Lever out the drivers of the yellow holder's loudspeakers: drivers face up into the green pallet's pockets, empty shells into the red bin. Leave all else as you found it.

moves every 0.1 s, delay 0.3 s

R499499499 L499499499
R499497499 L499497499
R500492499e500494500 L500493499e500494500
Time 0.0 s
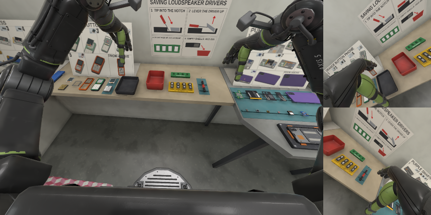C551 R568564344500600499502501600096t515488623i521606624m504606625r487607622l472604602e616561283 L463558360499600499498499400096t515512623i521394624m504394625r487393622l472396602e408553306

R500486499e500487500 L500486499e500487500
R500481499e500482500 L500480499e500482500
R499477499e499479501 L499476499e501479501
R499473499e499476502 L500473499e501476501
R499475499e499478501 L499476499e501478500
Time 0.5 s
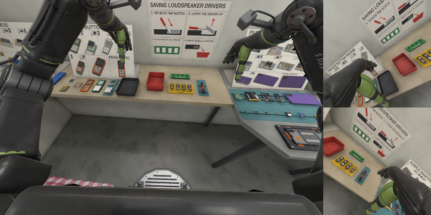C551 R568564344500600499502501600096t515488623i521606624m504606625r487607622l472604602e616562283 L463558360499600499498499400096t515512623i521394624m504394625r487393622l472396602e408554306

R499477498e499479501 L499478498e500480500
R499478499e500479500 L499478499e500479500
R500478499e500479500 L499478499e500479500
R500478499e500480500 L500479499e500480500
R500477498e500479500 L500478498e500479500
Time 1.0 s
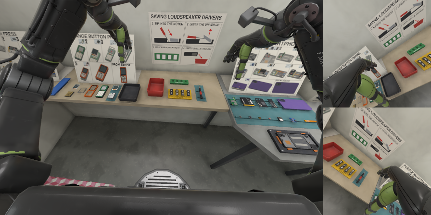C551 R568563344500600499502501600096t515488623i521606624m504606625r487607622l472604602e616562284 L463557360499600499498499400096t515512623i521394624m504394625r487393622l472396602e408553306

R499478498e500479500 L499478499e500479500
R499478499e500479500 L499478499e500479500
R499477499e500479501 L499478499e500479501
R499478499e500479501 L500478499e500479501
R499479499e500480500 L500479498e500480500
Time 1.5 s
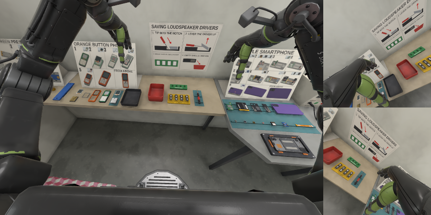C551 R568563344500600499502501600096t515488623i521606624m504606625r487607622l472604602e616562284 L463556360499600499498499400096t515512623i521394624m504394625r487393622l472396602e408553306

R500482499e501482499 L499482498e499482500
R500487498e501486498 L499487499e499487499
Re500493499 Le501493500
R499498499
hold
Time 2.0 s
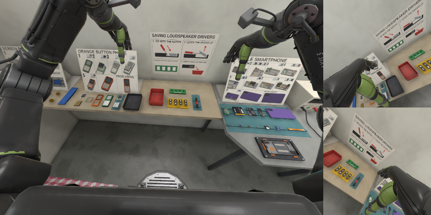C551 R568563344500600499502501600096t515488623i521606624m504606625r487607622l472604602e616561283 L463557360499600499498499400096t515512623i521394624m504394625r487393622l472396602e408552306

hold
hold
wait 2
Ri501500500m501500500r500484501l500495502
Ri502500500r500456492l502471507
Ri502500500m502500500r502439465l506443491
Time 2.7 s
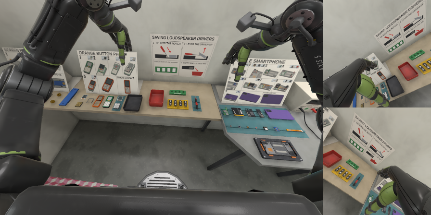C551 R568565344500600499502501600096t515488623i521606624m504606625r487607622l472604602e616562283 L463558360499600499498499400096t515512623i521394624m504394625r487393622l472396602e407553306

Rr503455448l507443463
Rl504470455
Rl500494469
Rl500502489
Rr500501496l501501496
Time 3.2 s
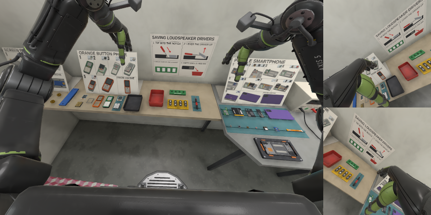C551 R568565344500600499502501600096t515488623i523605624m506606625r490540578l479539580e616562283 L463558360499600499498499400096t515512623i521394624m504394625r487393622l472396602e407553306

Li499500500m500504500
Rr500500498 Li498500500m500524497r500516501l500505502
Rr500500499 Li496500500m501550480r500543492l502529507
Li495500500m502553457r502561465l506557491
Lm502531458r503545449l507557463
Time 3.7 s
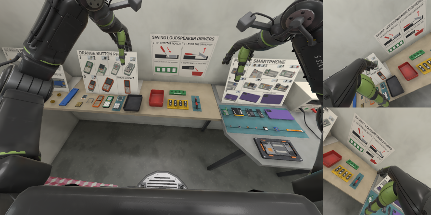C551 R568565344500600499502501600096t515488623i523606624m506606625r490540567l479539560e616562283 L463558360499600499498499400096t515512623i521394624m504395625r487393622l472396602e407553306

Lm501510476r502519460l504530455
Lm500502493l500506469
Lm500501495l500498489
Lr500500496l501499496
Lr500499497
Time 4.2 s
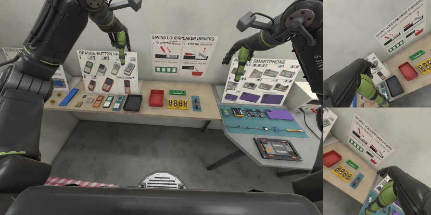C551 R568565344500600499502501600096t515488623i523606624m506606625r490540566l479539560e616562283 L463558360499600499498499400071t515512623i515396624m506455579r490460571l478462567e407553306

R497499499500500502500 Lr500500498
R494501498499499504500 Lr500500499
R490503497498499506500
R487504497497499509500e501502499
R484505496496499511500e501502498
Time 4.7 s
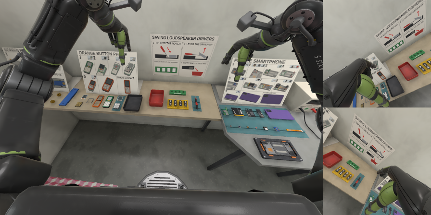C551 R567565344498600499502501600096t515488623i523606624m506606625r490540566l479539560e616562283 L463558360499600499498499400071t515512623i515396624m506456575r490460567l479461560e407553306

R482504495495499514500e500505499
R478504494494498517500e500508499
R475504492493499519500e500509498
R473501491491500521500e500508498
R472498490489500524500e501507497
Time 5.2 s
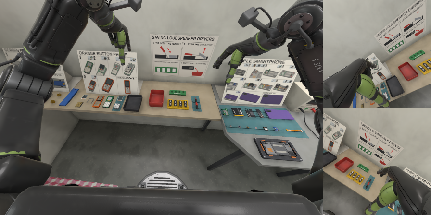C551 R558568342477597491499509600096t515488623i523606624m506606625r490540566l479539560e616563282 L463558360499600499498499400071t515512623i515396624m506456574r490460567l479461560e407553306

R471496488487501526500e501508497
R471490487484503528500e501510496
R473486488482503530500e501512495
R476480489480504532500e501511495
R480475491476505533500e501511495
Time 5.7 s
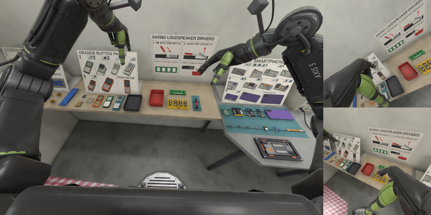C552 R543567337443578475492525597096t515488623i523606624m506606625r490540566l479539560e617568280 L463558360499600499498499400071t515512623i515396624m506456574r490460567l479461560e408553306

R484470494473506535500e501512494
R491466498470506536500e501513493
R499464503467506536500e501512493
R507463510465506537500e501513492
R515465517462506538500e501513491
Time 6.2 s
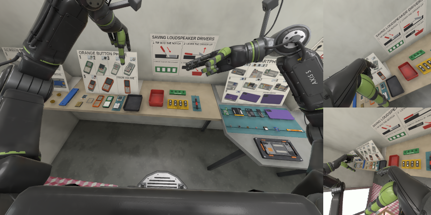C551 R529551331408508462473557578096t515488623i523606624m506606625r490540566l479539560e618574277 L463558360499600499498499400071t515512623i515396624m506456574r490460567l479461560e408553306

R523469523459505538500e501512491
R526473525458502537500e501510492
R522478520458497535500e501506495
R515481513458491533500e500505497
R509485510458487532500e499504499
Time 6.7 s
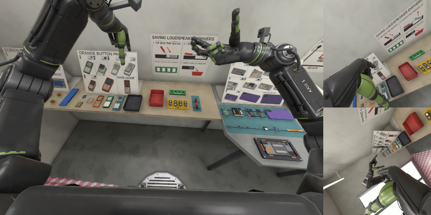C551 R536531340425435492438567539096t515488623i523606624m506606625r490540566l479539560e619580273 L463558360499600499498499400071t515512623i515396624m506456574r490460567l479461560e408553306

R506491511458484531500e500500500
R505498513457483530500e500499500
R504504515456482529500
R501510514455481529500e500500500
R498517514455481529500e501500499
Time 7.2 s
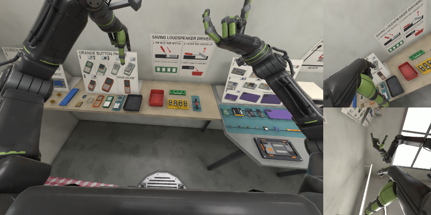C551 R547522353472422556404518478096t515488623i523606624m506606625r490540566l479539560e620581270 L463558360499600499498499400071t515512623i515396624m506456574r490460567l479461560e408553306

R497526517454484527500e500501500
R496540522452489523500e498503501
R494556524449493519500e498503501
R491568519448494515500e498504501
R490574509451496509500e498504501
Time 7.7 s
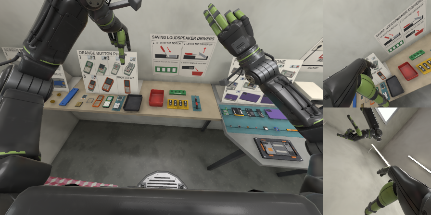C551 R547535364476480595426440469096t515488623i523606624m506606625r490540566l479539560e620581270 L463558360499600499498499400071t515512623i515396624m506456574r490460567l479461560e408553306

R492576500459498499500e498504501
R496573493468498488500e498503501 L499498498
R498570486474496481500e498503501
R500566479478493479500e498502501
R502560474480490481500e498502501
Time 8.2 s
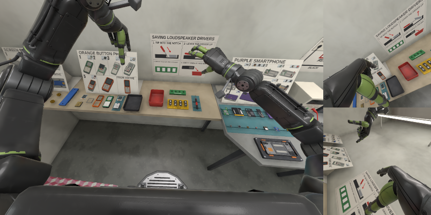C552 R543577370469557576437428528096t515488623i523606624m506606625r490540566l479539560e619583270 L463558360499600499498499400071t515512623i515396624m506456574r490460567l479461560e408553306

R503553470481488483500e498503501
R503545467482487484500e498502502
R502538466483486486500e498502503
R503532466485486489500
R504527467486486491500
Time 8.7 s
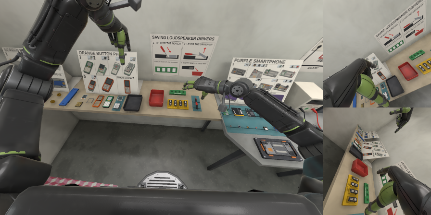C551 R544613355485589542412469536096t515488623i523606624m506606625r490540566l479539560e619585269 L463558360499600499498499400071t515512623i515396624m506456574r490460567l479461560e407553306

R504521469487487493500
R503516472489488494500
R503513475491489495500
R503510478492490496500
R503507482493492497500
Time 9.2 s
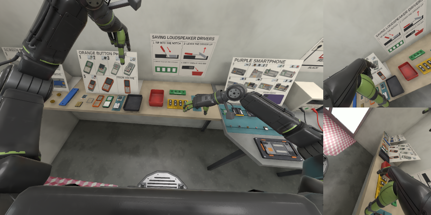C551 R547629337495599515402493516096t515488623i523606624m506606625r490540566l479539560e618585269 L463558360499600499498499400071t515512623i515396624m506456574r490460567l479461560e408553306

R502504486494494498500
R501503490496495499500
R501501493
R500500496499499500500
R500499499
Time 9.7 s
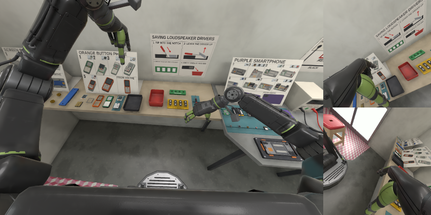C551 R549633326500600501400500500096t515488623i523606624m506606625r490540566l479539560e618586270 L463558360499600499498499400071t515512623i515396624m506456574r490460567l479461560e408553306

hold
hold
hold
hold
R499498498
hold
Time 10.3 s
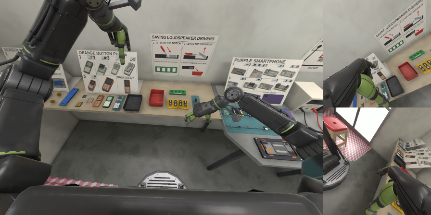C551 R549634325500600500400500499096t515488623i523606624m506606625r490540566l479539560e618586270 L463558360499600499498499400071t515512623i515396624m506456574r490460567l479461560e408553306

hold
Rt500503501i500496501m500496500 L496510495500508500500t500497501i500503501e486502492
R500498499t500512501i500485501m500488500 L493522491500515500500t500488501i500512501e474508485
Rm500488500 L491527489500518499500t500489501i500512501
Rt500512500i500489500m500488500 L491528488500519499500t500489500i500510496
Rt500511500i501489500m500488500 L491528489500519500500t500491495i500510488
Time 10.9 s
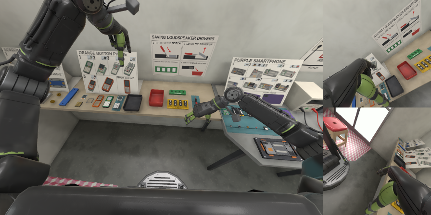C552 R549634325500600500400500499096t515490624i523602625m506603625r490540566l479539560e618586270 L462561359499600499490499401068t515510624i515399625m506456574r490460567l479461560e405553304

Rt500513500i500489500m500488500 L492528489500519500500t500489488i501512482e484525484
Rt500513500i500489500m500488500 L492527489500519499500t501488484i501510487
Rt500511500i500488500m500488500 L492527489501519499500t501490487i501509494
Rt500510500i500488500m500488500 L492527489501518500500t501488493i501510499
Rt500509500i500494500m500493500 L492528489500518500500t501488498i502512500
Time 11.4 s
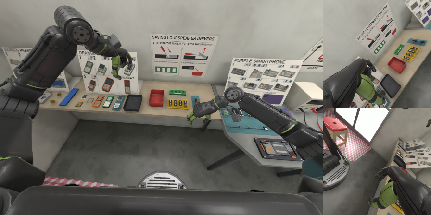C551 R549634325500600500400500499056t515511624i524580626m506582625r490540566l479539560e618586270 L458577354499600500455499411035t516489616i516422610m506456574r490460567l479461560e393565295

Rt500508500i500496500m500495500 L492528490500519499500t501489499i502512500
Rt500503500m500496500 L492527490500519499500i500505500
Rm500499500 L492527490500518500500i500504500
Rt500505499i500496499m500497499r500500499l500500499 L492527490500518500500t500495500
Rt500502500i500499500m500499500r499500500l500499500 L492527489500519500500t500503500i501504499r500500499
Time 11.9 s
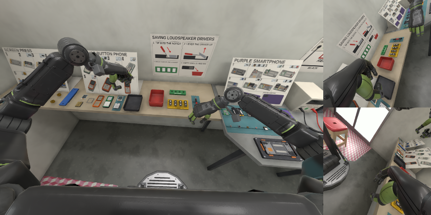C551 R549634325500600500400500499028t515525625i524568626m506568625r490540566l479539560e618586270 L454593348500600500426500433009t517472606i518438608m506456574r490460567l479461560e386573285

Rr499500500l500499500 L492528489501519500500t500496497i501508496m500500497r500500497l500500498
Ri500502500r500500501l500500501 L492528490501519500500t500498500i500501500m500501500r500499500l500501500
Ri500501500 L492527490500518501500t500495499i500503499m500500499r500499499l500500499
L492527489500518501500t500499502i499496502m500500502r500500501l500500501
Rr500500499 L493527490500519500500t500500501
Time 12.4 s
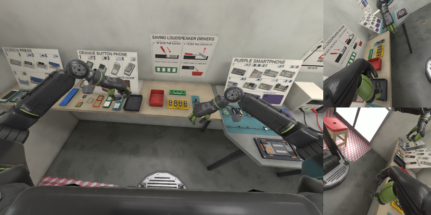C551 R549634325500600500400500499023t515528624i524565626m506566625r490540566l479539560e618586270 L450607343500600500408500460004t518469606i519444607m506456573r490460565l479461559e383579279

L493526490500518500500m500500501
L494522491500515500500
L496513494500509500500
hold
hold
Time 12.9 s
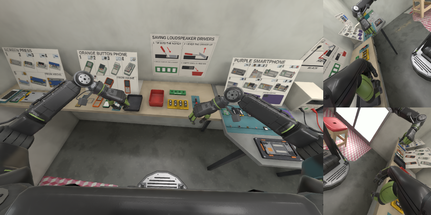C551 R549634325500600500400500499024t515527624i524566626m506566625r490540566l479539560e618586270 L446624338500600500400500497001t518465606i518441608m506457574r490460566l478461560e383584276

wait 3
L500498499
R501500499
L500498499
R500499499
hold
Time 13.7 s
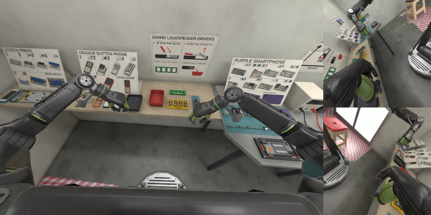C551 R549634325500600500400500499024t515527624i524566626m506566625r490540566l479539560e618586270 L445626337500600500400500502002t517465606i518441608m506457574r490460566l478461560e384585276

hold
B506499499
B516498498
B527497496
B537495495
B544494494
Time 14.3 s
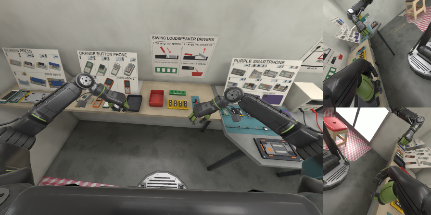C551 R549633326500600500400500499024t515527624i524566626m506566625r490540566l479539560e619586271 L445626337500600500400500502002t518465606i518441608m506457574r490460566l478461560e384585277

B549493493
B552493493
B552493493
B548494493
B543495494
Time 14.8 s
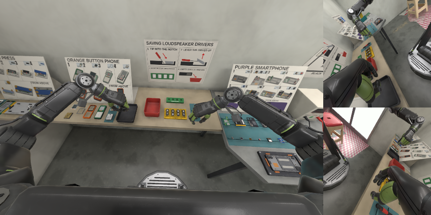C551 R549634326500600500400500499024t515527624i524566626m506566625r490540566l479539560e618586267 L445626337500600500400500502002t518465606i518441608m506457574r490460566l478461560e384585273

B536495495
L500498497501500500500 B527496496
B516498498
hold
R499498497501500499500
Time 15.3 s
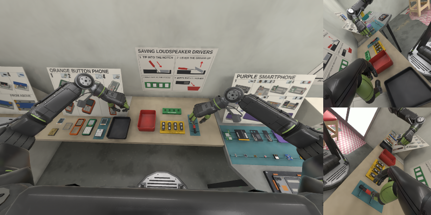C552 R549634324500600500400500499024t515527624i524566626m506566625r490540566l479539560e618585267 L445626336500600500400500502002t518465606i518441608m506457574r490460566l478461560e383585273

hold
hold
hold
hold
hold
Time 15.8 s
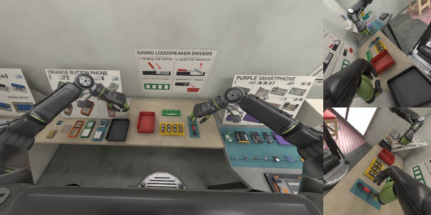C551 R550633325501600501400501499024t515527624i524566626m506566625r490540566l479539560e619586270 L445626337500600501400500502002t518465606i518441608m506457574r490460566l478461560e384585277

hold
hold
hold
R499510498t500499500m500501500
R499521496
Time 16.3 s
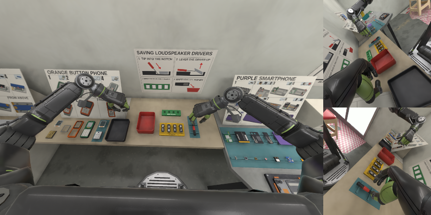C551 R549634325501600500400501499024t515527624i524566626m506566625r490540566l479539560e618586270 L445626337500600500400500502002t518465606i518441608m506457574r490460566l478461560e384585276

R499525495
R499522496
R499513497500500501500
R500504498
hold
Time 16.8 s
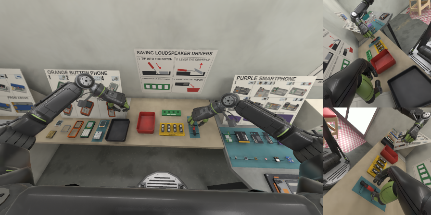C551 R549643324501600500400501499025t515527625i524566626m506567625r490540566l479539560e618588269 L445626337500600500400500502002t518465606i518441608m506457574r490460566l478461560e384585276

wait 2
R500501499
R500504500
R499505500
R500504499
R500504499
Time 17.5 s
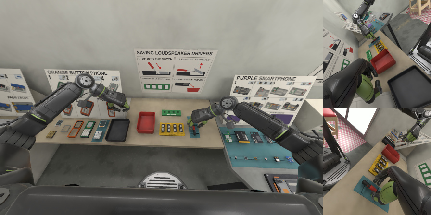C551 R549645324500600500400500499025t515526625i524566626m506567625r490540566l479539560e617590268 L445626337500600500400500502002t518465606i518441608m506457574r490460566l478461560e384585276

R501505499
R500505499
R500504499
R500503499
R500503499
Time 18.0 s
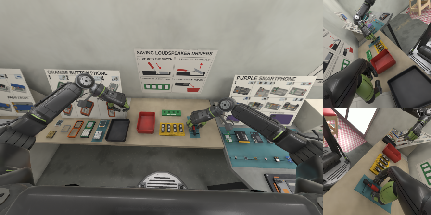C551 R549648324500600500400500499025t515526625i524566626m506567625r490540566l479539560e617591268 L445626337500600500400500502002t518465606i518441608m506457574r490460566l478461560e384585276

R500503499
R500502499
R500502499
R500502499
R500499499
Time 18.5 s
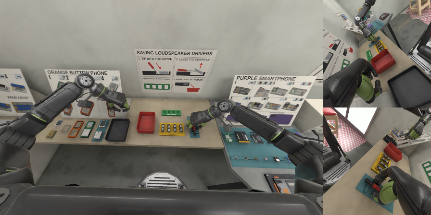C551 R549651324500600500400500499025t515526625i524566626m506567625r490540566l479539560e616592268 L445626337500600500400500502002t518465606i518441608m506457574r490460566l478461560e384585276

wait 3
Rt500501500
hold
R500498500t500502500i500499500m500499500l500500499
R500496500t500506499i500497499m500497499r500501499l500500498
R500495500500499500500t500506499i500496499m500497499r500500497l501500497
Rt500506498m500497499r500500497
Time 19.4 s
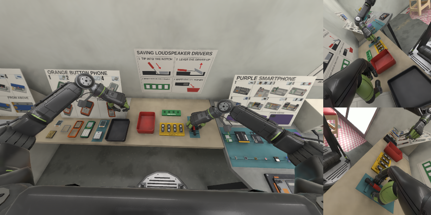C551 R549651324500600500400500499025t515527624i524566626m506567625r490540566l479539560e616592268 L445626337500600500400500502002t518465606i518441608m506457574r490460566l478461560e384585276

Rt500502501i500497501m500496501r500500502l500500501
Rr500500503
Rt500501501i500496500m500496500l500500502
Rt500504500i500494500m500495500
Rt500505500i500494500m500495500
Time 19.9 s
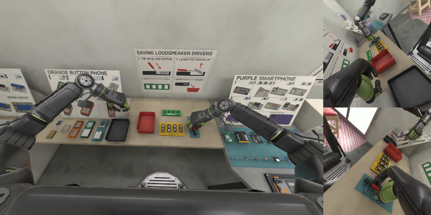C551 R549650324500600500400500498014t515534623i524562625m506563625r490540564l479539558e616592268 L445626337500600500400500502002t518465606i518441608m506457574r490460566l478461560e384585276

Rt500502499i500499499m500500499
Rt501507497i499498498m500499498r500500498l500500499
Rt501509497m500498498r500500497l501500497
Rt501507498i499496499m500497499r500500497
Rr500500497l501501497
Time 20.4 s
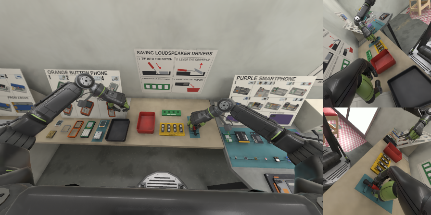C551 R549650324500600500400500498010t515534625i524558626m506558626r490540566l479539559e616592268 L445626337500600500400500502002t518465606i518441608m506457574r490460566l478461560e384585276

Rr500500497
Rr500500497l500500498
Rr500501498l500500498
R500498499
R500496499
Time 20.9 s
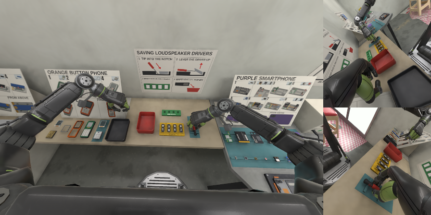C551 R549650324500600500400500498009t515535624i524559626m506559625r490540562l479540555e616592268 L445626337500600500400500502002t518465606i518441608m506457574r490460566l478461560e384585276

R500492499r500501498l500501499
R500488499
R498484498498501500500
R492481494491502500500
R486478490483504500500
